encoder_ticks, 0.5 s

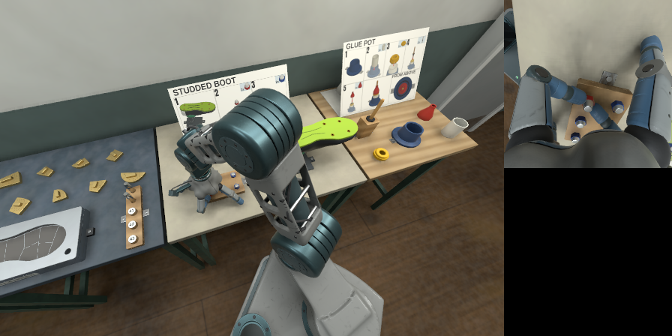R joints -57 -20 23 121 0 36 64, 227 464 805, 0 0 -100, 97 23 0, 14, tips 0 -16 126, 111 0 148, 0 17 126, -112 0 148. Torso joints 535. Base. Head 25 57. Camera 3 193 1494, 49 23 -84, 43 -90 0
1404,1815,2304,3424,2050,2461,2773,14,0,-16,126,111,0,148,0,17,126,-112,0,148,535,0,0,2048,2336,2702

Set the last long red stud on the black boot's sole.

1410,1812,2225,3410,2050,2556,2754,12,0,-15,126,108,0,150,0,16,126,-106,0,151,535,0,0,2048,2336,2702
